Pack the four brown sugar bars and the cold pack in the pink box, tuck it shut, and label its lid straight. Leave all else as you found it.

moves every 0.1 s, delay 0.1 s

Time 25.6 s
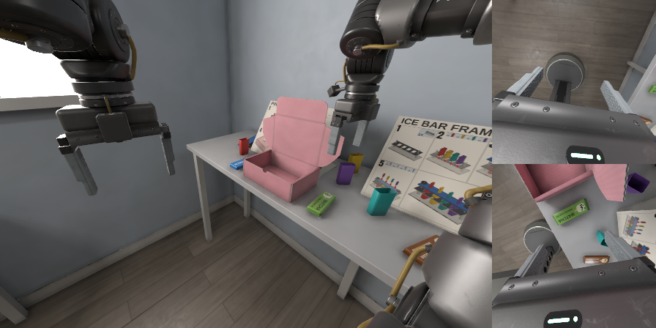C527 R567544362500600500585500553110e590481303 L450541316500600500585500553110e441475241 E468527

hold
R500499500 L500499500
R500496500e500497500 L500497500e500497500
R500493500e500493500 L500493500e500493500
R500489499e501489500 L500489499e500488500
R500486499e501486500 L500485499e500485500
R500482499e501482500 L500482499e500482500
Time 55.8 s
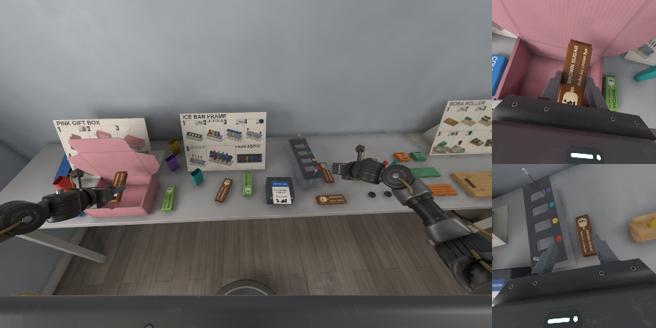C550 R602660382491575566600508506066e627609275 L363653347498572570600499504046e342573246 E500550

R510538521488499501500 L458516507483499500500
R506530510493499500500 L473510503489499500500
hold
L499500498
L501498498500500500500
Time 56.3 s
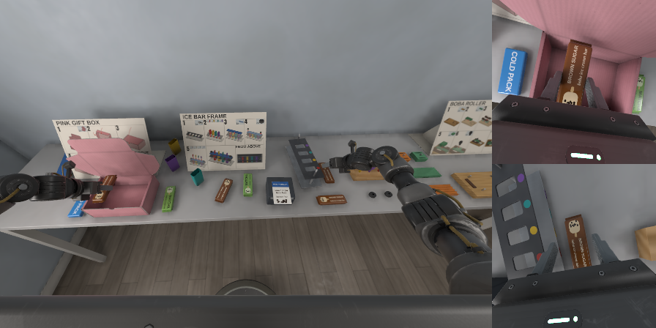C550 R607673391488585551599510507066e617604293 L347660349497585552600500505046e345578254 E500550

hold
L500500501
R500501501
R500506500 L500505501
R501516500 L500516501
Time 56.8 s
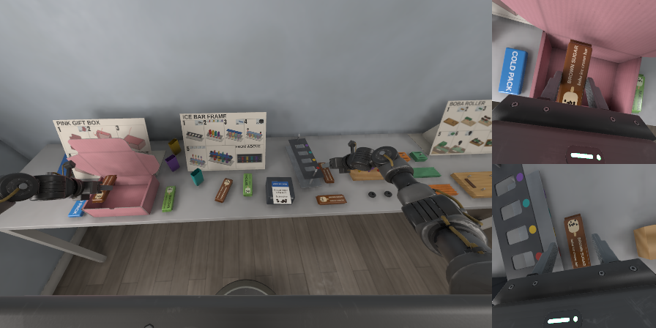C550 R607673391488585552599510507066e617604294 L347659349498585552600500505046e345578255 E500550

R501525499 L500528502
R500530500 L500533503
R500525500500500500476 L499534504
R499515500 L499533504
L499533503
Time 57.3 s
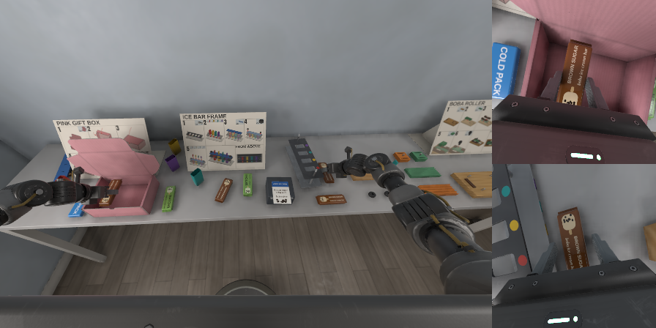C550 R607684391488585551599510507061e612607296 L347671351498585552600500505046e349586257 E500550

L500531502e512518511
L500526502500500500512
R501500500500501500494 L500515502
hold
hold
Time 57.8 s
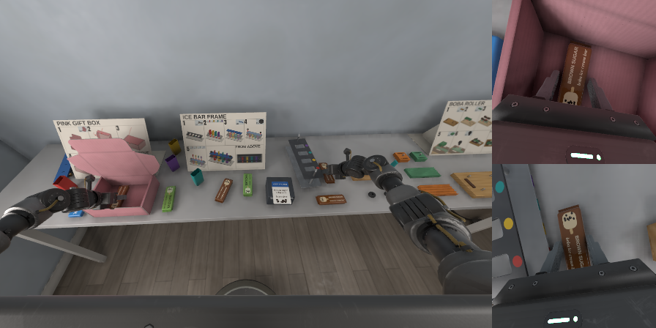C550 R607685391488585552599510507046e611607296 L346685352498585552600499505058e354594262 E500550

L500490498
L500472498
R499490500 L500454497
R499471499 L500445497
R498453495502500500500 L507447498501502500500
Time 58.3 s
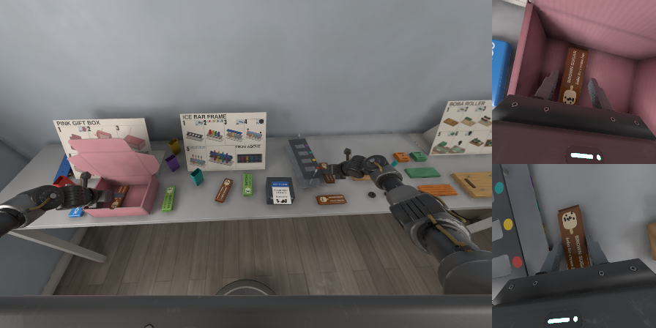C550 R607685391488585552599510506046e612607296 L346676351498585552600500505058e350589259 E500550

R495445486506500500500 L520457501504506500500
R490450476511501499500 L536471503507510500500
R485459466516501499500e535512440 L548486505510513500500
R481468459520502499500e532513433 L555493505512514500500
R479472456521502499500 L559496503513514499500
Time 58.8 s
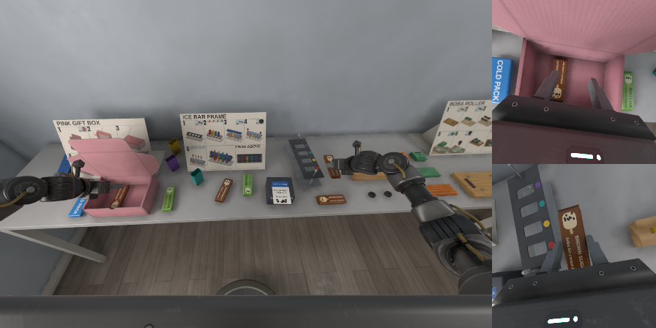C550 R603662384490578562600508506046e625609279 L358658352503581559600500494058e345579254 E500550

R478473455521502499500 L560492500514513498500
R479473455521502499500 L559489497514513498500e501506492
R479473455521502499500 L557485494514511497500e501505492
R480473455521502499500 L555481491514509497500e501506491
R480473454522503499500 L552478488514508496500e501507489
